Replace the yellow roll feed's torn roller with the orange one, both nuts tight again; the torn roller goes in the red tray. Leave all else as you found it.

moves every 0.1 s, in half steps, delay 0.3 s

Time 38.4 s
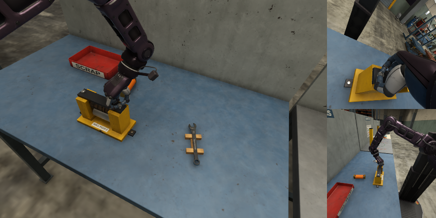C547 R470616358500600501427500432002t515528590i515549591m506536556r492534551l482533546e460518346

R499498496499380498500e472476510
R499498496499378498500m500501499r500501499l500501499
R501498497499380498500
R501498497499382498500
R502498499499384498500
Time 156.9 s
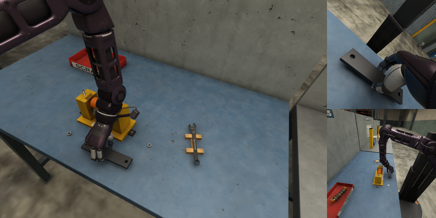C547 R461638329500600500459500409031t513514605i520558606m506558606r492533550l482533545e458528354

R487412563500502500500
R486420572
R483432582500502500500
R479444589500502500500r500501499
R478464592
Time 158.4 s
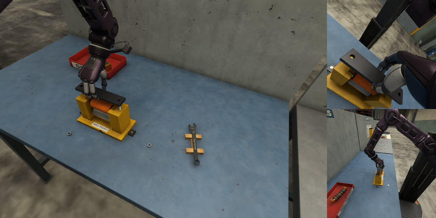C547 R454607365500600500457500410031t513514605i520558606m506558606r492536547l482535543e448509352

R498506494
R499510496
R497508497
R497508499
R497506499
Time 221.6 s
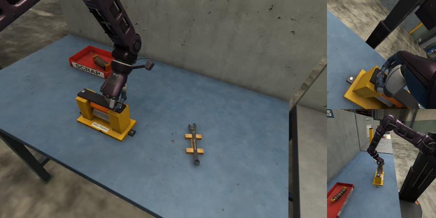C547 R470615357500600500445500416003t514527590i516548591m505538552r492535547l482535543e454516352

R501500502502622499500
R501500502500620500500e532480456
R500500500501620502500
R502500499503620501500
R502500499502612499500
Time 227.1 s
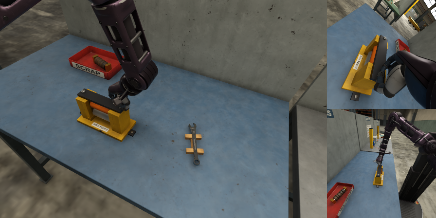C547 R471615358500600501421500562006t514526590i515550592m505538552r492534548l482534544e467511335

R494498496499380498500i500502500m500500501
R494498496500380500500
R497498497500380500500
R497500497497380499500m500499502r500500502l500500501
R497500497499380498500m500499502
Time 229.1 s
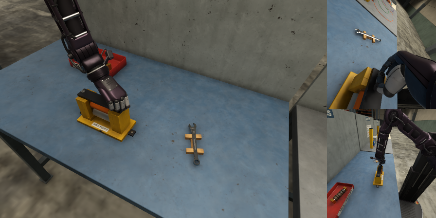C547 R471616357500600500580500440003t515527590i515549591m505537562r491534555l482533549e437508357

R497498499502592499500i501493497r500500498
R496498499500616500500m500500497r500500498l500500498
R496498499499620503500r500500498l500500498
R494498502501622502500
R496500501501622502500t502507497m500500498r500501498l500501498
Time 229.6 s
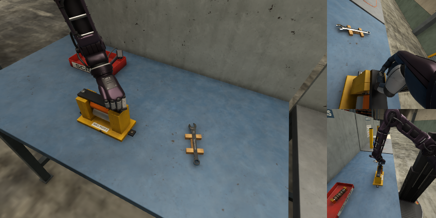C547 R471615357501600501550500413002t514528590i515549591m506537557r492534551l483533546e442509355

R496500501500622500500
R497498503500620500500
R497498503500620500500i501494497m500501499r500501498l500501499
R499498503503620501500
R498498501503620501500
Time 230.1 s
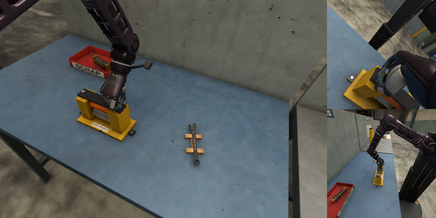C547 R470616357501600500451500413002t514527590i515548591m506537554r492534549l482534543e454516352

R500498500502622499500e534490463
R500498500500622500500
R500498500500622500500
R500498500503620501500
R500498500502608499500t501505498i501496498r500501500
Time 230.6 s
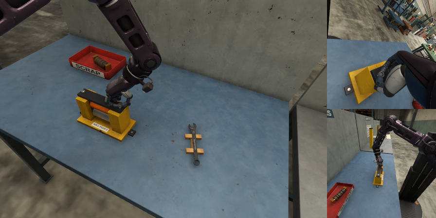C547 R471616358501600500400501497003t514528590i515548592m506538553r492535547l482535543e461517346

R499498498500568500500t500501499i500499499r500501500
R497498499500516500500t500499500i500501500r500499500
R496500501500452500500t500496500i500503500r500499500
R494500502502406499500
R494500500499382498500
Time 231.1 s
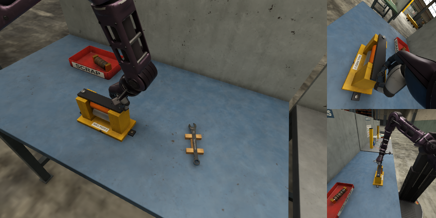C547 R471615358500600500429500570004t514527590i515550592m506538553r492536547l482535543e467510335

R493500498499376498500t500501500i499502500m500499503r500500502l500499501
R494498496497376499500t500501500m500500505r500499505l500498504
R494498496498378501500m500500505r500499504l500499503
R494500496498380501500m500500505l501498503
R497500497499380498500m500499504r500500502l501500504
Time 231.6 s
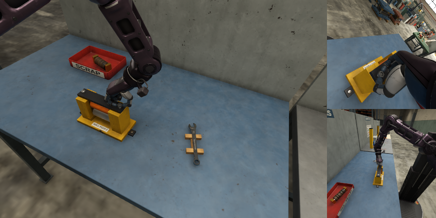C547 R471616358500600501400500496008t514525590i515553592m506537555r492535548l482534543e463515344

R497500497499380498500
R497498497499380498500r500500502
R496498495499378498500r500500502l500500501
R499498496499378498500
R499498496500378500500m500500501
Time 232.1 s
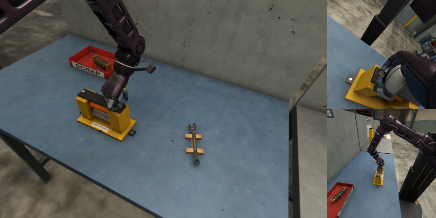C547 R470616357500600500452500412007t514525590i515554592m506536561r492534553l483533549e456517351

R501498497499378498500r500500501
R501498497499378498500
R501498497499388498500t500502501i500495500
R497498497500430500500t500500501i501495500
Ri501495500
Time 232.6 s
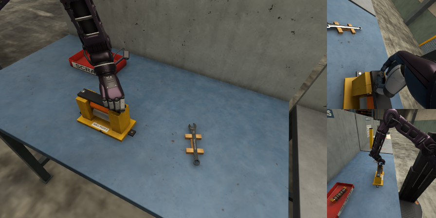C547 R471616357500600500551500414007t514525590i515554592m506536562r492534555l482533550e446510354

R499500498500498500500t500499499i500498499
R500500500500514500500t500502498i500497498
R498500501502554499500t501505498i501495497m500500498r500500498l500500498
R497498499502594499500t501507497i501494496m500500497
R496500499500618500500t501506498i501494497r500500497
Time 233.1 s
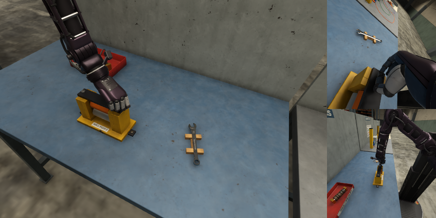C547 R471616356500600500581500441005t514525591i515549592m506536562r492534555l482533550e436508357

R494500500499622503500t501506498i501494497m500500497l501500498
R494500502499624503500m500500497r500500498
R496500501501622502500t501506498r500500498l501500498
R496500501500622500500m500500497r500500498l500500498
R496498501500622500500
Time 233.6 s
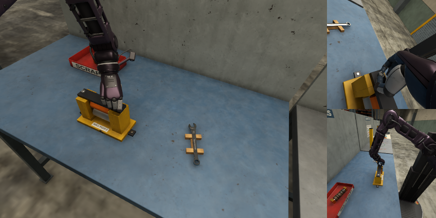C547 R470616357501600500513500401002t514527590i515548591m506536558r492534552l483533547e447512354

R497500503501622502500m500500497r499500498l500500498
R499500503503622501500
R501500502502622499500
R501498502500622500500m500501499r500501499l500501499
R501498502500622500500e531482460
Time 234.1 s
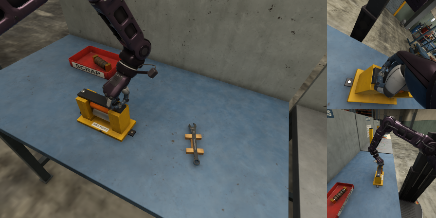C547 R470616358500600500421500439002t514527590i515548591m506536554r492534549l482533544e456518351

R500498500502620499500
R500498500502622499500
R501498497502610499500t501504498i501496498r500501499l500501500
R499498498500568500500t500501500i500499500r500500499l500501500
R497498499500516500500t500499500i500501500r500499500l500499500
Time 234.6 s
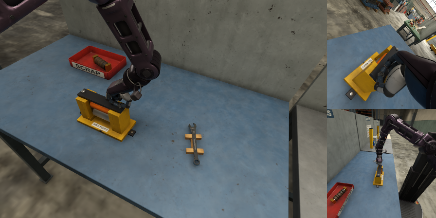C547 R471616358501600500407500537003t514527590i515548591m506537553r492534548l482534543e464514342

R496500501500452500500t500496500i500502499r500499501l500499500
R494500502500406500500t500497500i500502499
R494500500500384500500
R495500497500378500500t500501500i499502500m500500502r500500501l500500501
R495500497500378500500m500499505r500500502l501499502
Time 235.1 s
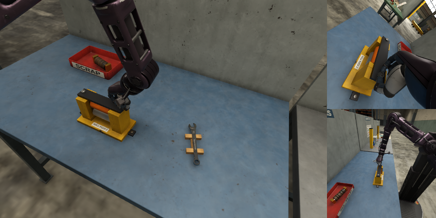C547 R471616358500600500416500555006t514525590i515551591m506537553r492534548l482534543e466511337

R495498497499380498500m500499506r500501504l501499504
R494498496499380498500i500501501m500499506r500500504
R494500496497380499500m500500505r500499503
R497500497497380499500r500499502l500500501
R497500497499380498500t500500501r500500502l500500501
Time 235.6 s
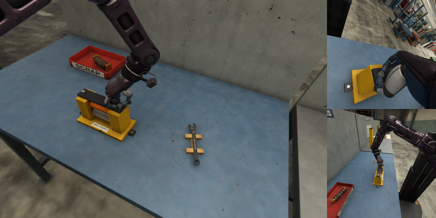C547 R470616358500600501410501457006t514525590i515553591m506536558r492534551l482533546e460517348

R497498497499378498500l500500501
R498498494500378500500l500500501
R499498496500380500500l500500501
R499498498499380498500l500500501
R501498497499378498500l500500501
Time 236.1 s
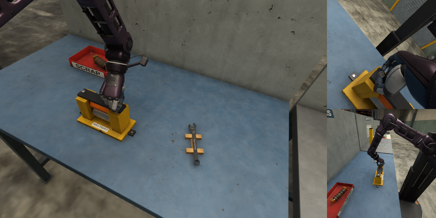C547 R470616357500600500490500401007t514525591i515554592m506536562r492534555l482533548e452515353

R499498498499390498500i500495500r500500501l500500501
R497498497500430500500
Ri500495500
Rt500500499i500499499
Rt501503498i501497497m500500499r500500499l500500499
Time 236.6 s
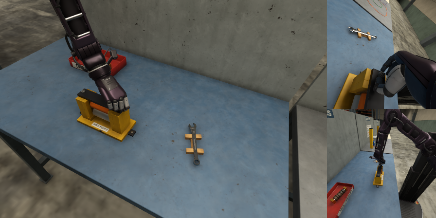C547 R471616357500600500577500436006t514525591i515551592m506536562r492534555l482533550e439508356

Rt501506497i501495496m500500497r500500497l501500498
Rt501507498i501494497
Rm500500497l501501498
R498498501500528500500i501494498m500500497r500500498l501500498
R498498501500572500500t500505498i501493498r500500498l500500498
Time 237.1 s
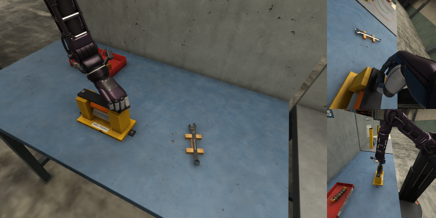C547 R471616357500600500580500439003t515527590i515549591m506536560r492534554l482533549e437508357

R496500499500608500500t500506497i501493497m500500497r500500498l500500498
R496500499500620500500t501506497r500500498l500500498
R494500500501622502500m500500497r500500498
R494500502501622502500
R496498501501624502500m500501498r500501498l500501499
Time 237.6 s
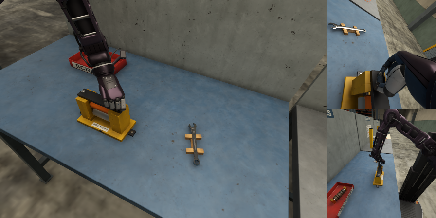C547 R471616357501600500541500409002t514527590i515548592m506536556r492534551l482533546e444510355

R497498503500622500500
R497500503500620500500
R499500503502620499500
R499498503502622499500r499501499l500501499
R500498500503620501500
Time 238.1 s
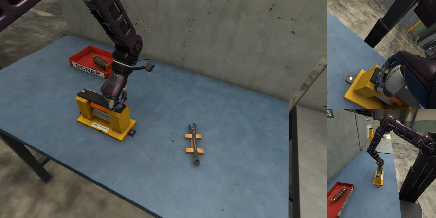C547 R470616357500600500442500418003t514527590i515548591m506537553r492534548l482534544e454517352

R500498500503620501500
R500498500500620500500e530480456
R500498500500622500500
R500498500503622501500r500501499
R499498498502590499500t501503499i501497499
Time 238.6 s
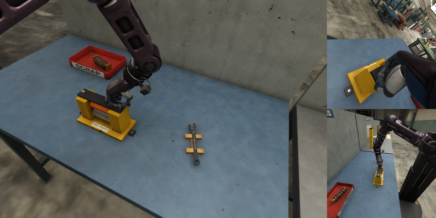C547 R471616358500600500400500507003t514527590i515548591m506537553r491535547l482535543e461516346

R499498498t500499500i500501500r500499500
R498498501499482498500t500497500i500502500r500499500
R496498501500426500500t500496500i499503499
R494500500500390500500
R493500498498378501500t500501500i499502500r500500501
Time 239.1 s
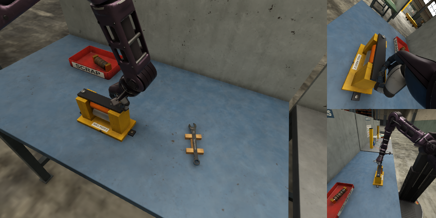C547 R471616358500600500429500570004t514527590i515550592m506537553r492535547l482535543e467510335

R493500498497376499500t501501500i500502500m500499504r500498502l500498502
R494500496499380498500m500499506r500499505l500498504
R494500496500380500500i500501500m500499506l500499503
R494498496500378500500m499500505r500500503l500500502
R497500497499378498500r500500502l500500501
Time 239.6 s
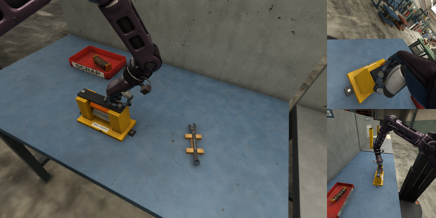C547 R471616358500600500401500486007t514525590i515553591m506537555r492534549l482534544e462516345

R497500497499378498500r500500502l500500501
R497498497499380498500t499501500l501500501
R499498496499378498500m500500501r500500502l501500501
R499498496499378498500l500500501
R499498496499380498500l500500501
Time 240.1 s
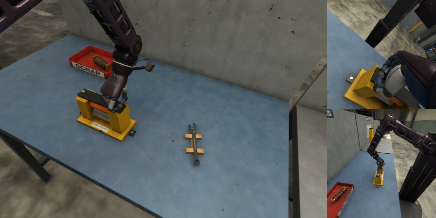C547 R470616357500600501462501408008t515525590i515554591m505536561r492533553l482533547e455517352

R501498496499380498500l500500501
R501498497499380498500t500499500i500499500l500500502
R499498498500408500500i500495500
R495498497500454500500
Ri500495500
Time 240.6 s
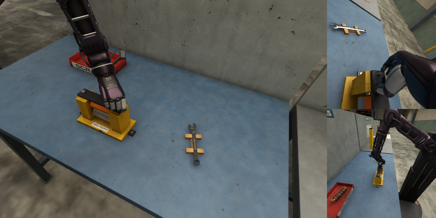C547 R471616357500600501560500420007t514525590i515554591m505536562r492533555l482533549e443510355

R500500500500502500500i500499500
R502500499500532500500t501503499i501497498l501500499
R499498498499576498500t501506498i501495497m500500498r500500498l501500498
R496498499500608500500t501507498i501494497m500500497
R494500500501620502500r500500497l501500498
